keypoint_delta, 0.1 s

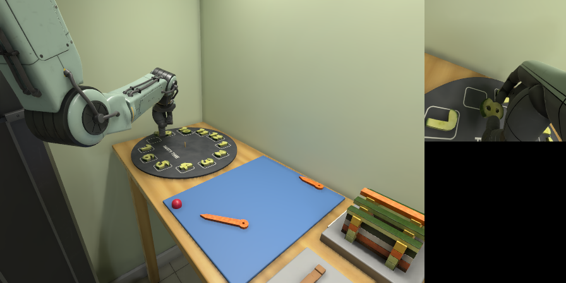R -200 367 808, 1 100 2, -25 -1 97, 14, tips 22 33 128, 23 78 130, 8 53 80, -13 50 71. Base. Camera 1270, 0 44 90, 100 0 0

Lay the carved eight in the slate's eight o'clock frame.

R473517521501500506495500494t500501499i500496499m500499501r500500500
